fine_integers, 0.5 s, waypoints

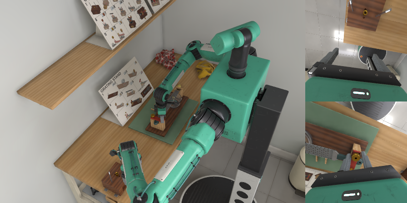R 470 -51 128, 0 0 -100, -51 86 0, 35. L 379 406 201, -1 0 -100, 1 -100 0, 110. Base. Camera -179 1010 1483, 40 -60 -69, -86 -51 -6
47000,-5066,12782,8227,-30297,-20,3455,37871,40578,20084,31400,111,-132,11000,0,0,0

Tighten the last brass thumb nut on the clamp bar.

46987,-5009,13018,12586,-28763,10,3455,37868,40550,20127,31427,8,-21,11000,19,59,0
